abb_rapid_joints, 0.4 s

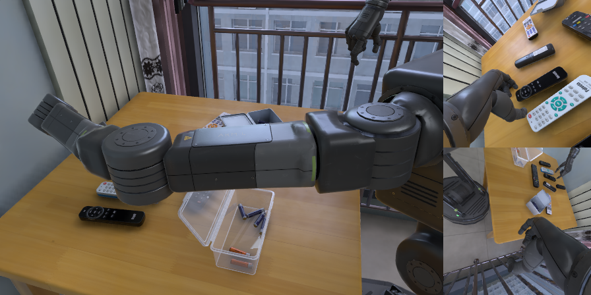R joints 118 62 -93 102 118 -86 -48, 448 -270 189, 0 -26 -97, 0 97 -26, 41, tips 15 8 117, 15 85 118, 7 44 74, -10 40 66, -21 39 59. L joints 95 60 -90 49 126 -70 -72, 584 484 51, 0 1 -100, -60 80 0, 33, tips 14 -14 124, 15 -80 125, 6 -43 74, -10 -40 66, -21 -40 59. Torso joints 173. Base. Camera -157 599 573, 70 -42 -58, -54 -84 -5
T_ROB_R: MoveAbsJ [118.2,61.7,-93.1,102.2,117.6,-85.8,-47.8], vmax, fine, tool0;
T_ROB_R: g_MoveTo 41.2;
T_ROB_R: Set_thumb [15.4,8.3,117.0];
T_ROB_R: Set_index [14.8,85.4,117.9];
T_ROB_R: Set_middle [6.5,43.6,74.1];
T_ROB_R: Set_ring [-10.0,40.3,66.1];
T_ROB_R: Set_little [-21.3,38.5,59.1];
T_ROB_L: MoveAbsJ [94.8,60.1,-90.1,48.9,126.0,-70.4,-72.4], vmax, fine, tool0;
T_ROB_L: g_MoveTo 33.1;
T_ROB_L: Set_thumb [14.5,-13.8,124.3];
T_ROB_L: Set_index [15.0,-80.5,125.3];
T_ROB_L: Set_middle [6.3,-43.3,73.8];
T_ROB_L: Set_ring [-9.8,-40.0,66.0];
T_ROB_L: Set_little [-21.2,-39.6,59.2];
Set_torso [173.3];
Set_base [0.0,0.0,0.0];

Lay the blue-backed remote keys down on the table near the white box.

T_ROB_R: MoveAbsJ [118.1,61.7,-93.1,102.0,117.6,-85.8,-47.9], vmax, fine, tool0;
T_ROB_R: g_MoveTo 41.1;
T_ROB_R: Set_thumb [14.7,8.3,117.3];
T_ROB_R: Set_middle [6.6,43.7,74.2];
T_ROB_R: Set_little [-20.4,38.6,58.7];
T_ROB_L: MoveAbsJ [95.1,68.7,-89.1,55.6,124.7,-69.9,-69.0], vmax, fine, tool0;
T_ROB_L: g_MoveTo 38.1;
T_ROB_L: Set_thumb [14.6,-10.3,124.3];
T_ROB_L: Set_index [15.0,-83.6,125.3];
T_ROB_L: Set_middle [6.3,-43.6,73.1];
T_ROB_L: Set_ring [-9.8,-39.9,65.6];
T_ROB_L: Set_little [-21.3,-38.6,59.2];
Set_base [-0.2,0.0,0.0];
